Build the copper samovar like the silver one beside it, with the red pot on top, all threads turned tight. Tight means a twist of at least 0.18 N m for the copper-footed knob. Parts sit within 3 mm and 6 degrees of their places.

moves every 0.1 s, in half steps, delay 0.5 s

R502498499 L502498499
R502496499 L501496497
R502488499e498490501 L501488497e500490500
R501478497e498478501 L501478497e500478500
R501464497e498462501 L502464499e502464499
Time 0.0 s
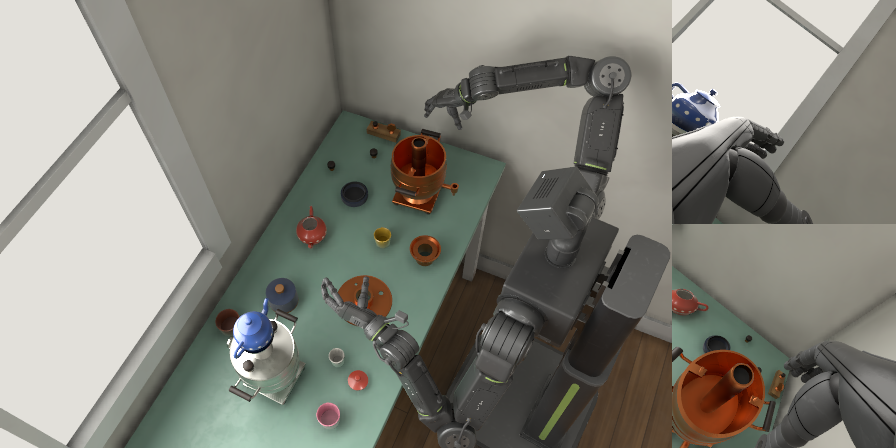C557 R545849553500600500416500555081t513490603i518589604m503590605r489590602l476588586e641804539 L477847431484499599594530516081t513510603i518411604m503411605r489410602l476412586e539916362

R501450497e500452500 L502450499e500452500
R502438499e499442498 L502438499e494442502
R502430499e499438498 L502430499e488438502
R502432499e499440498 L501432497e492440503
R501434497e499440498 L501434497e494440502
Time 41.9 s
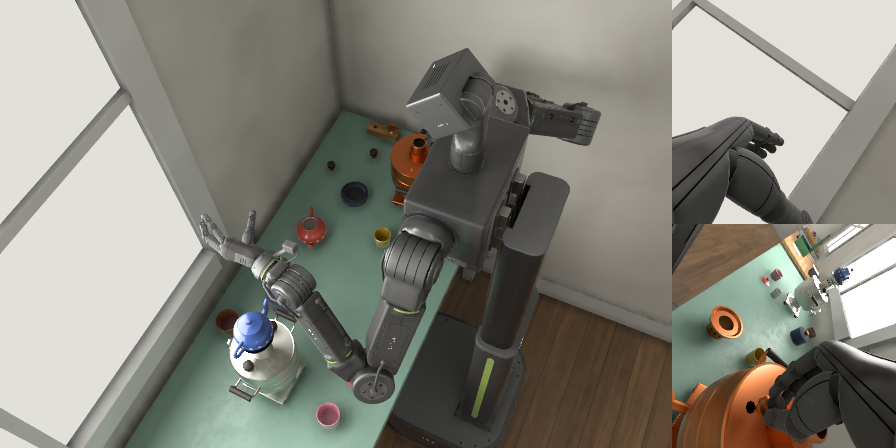C557 R542876548479597513438497421009t513524604i520546605m505546605r492536547l482535543e624824522 L422778436474499596592529526081t513510603i518411604m503410605r489410602l476412586e491847373

R501506497
R502506499
hold
R502506499
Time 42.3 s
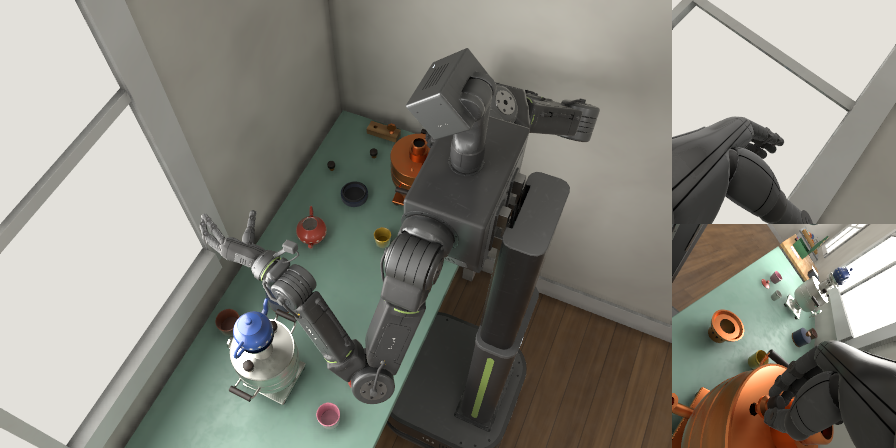C557 R542877548481598510438496422009t513524604i520546605m505546605r492536547l482535543e624823526 L422778436474499596592529526081t513510603i518411604m503410605r489410602l476412586e490847373

hold
R499508498
R499510498
R499512498
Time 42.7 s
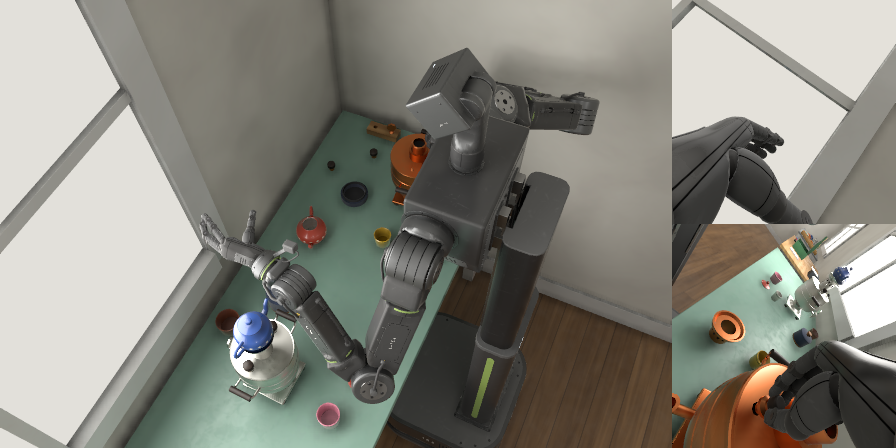C557 R542878548482598509438496422009t513524604i520546605m505546605r492536547l482535543e624821527 L422778436474499596592529526081t513510603i518411604m503410605r489410602l476412586e491847373

R502510499
R502508499
R502508499
R502508499
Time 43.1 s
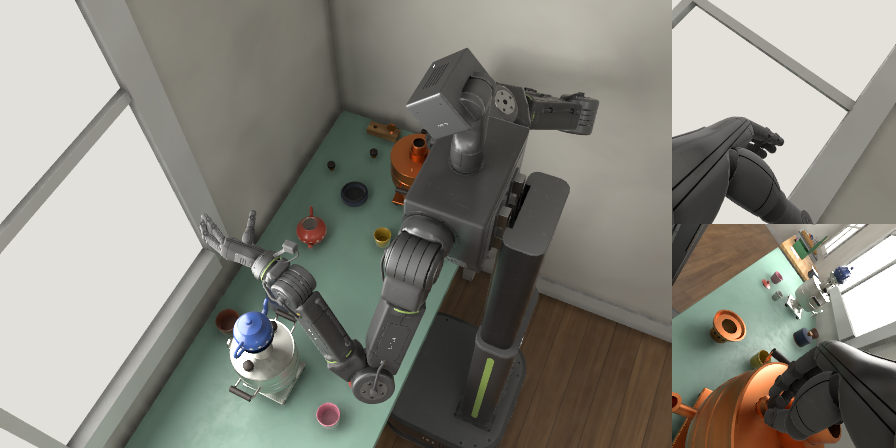C557 R542879548482598509438496422009t513524604i520546605m505546605r492536547l482535543e624822527 L422778436474499596592529526081t513510603i518411604m503410605r489410602l476412586e491847373

R500498500
hold
Rt503515496i498490496
hold
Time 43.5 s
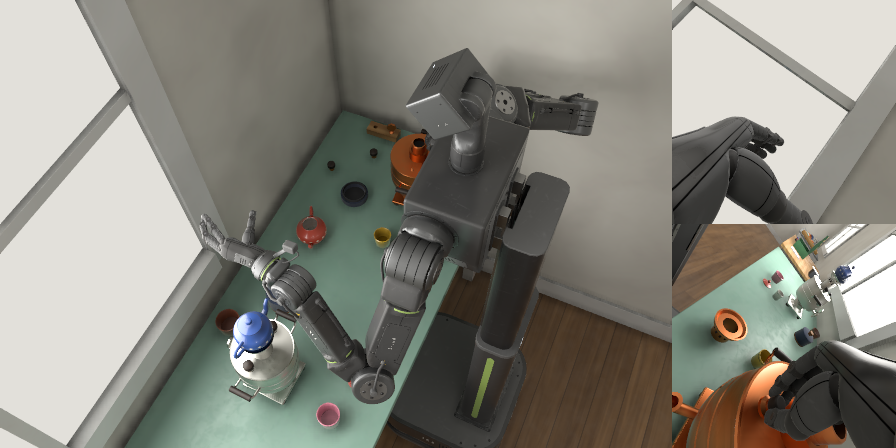C557 R542880548482598509438496422009t512524604i520546605m505546605r492536547l482535543e623822527 L422778436474499596592529526081t513510603i518411604m503410605r489410602l476412586e491847373

R502498499
hold
R502500499
R502502499
